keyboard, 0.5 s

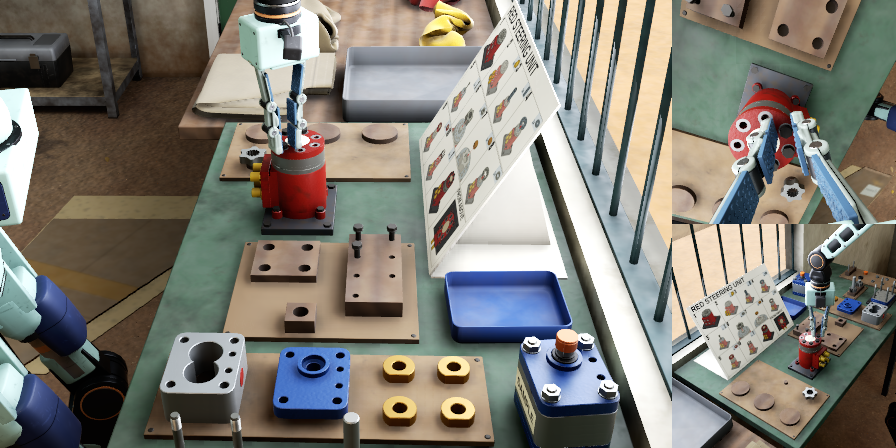R -88 557 1128, 0 100 1, -85 0 -52, 19. Base. Camera 1527, -1 53 85, 100 2 0

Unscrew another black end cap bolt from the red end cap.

> a7 f1 w1 e62 j1
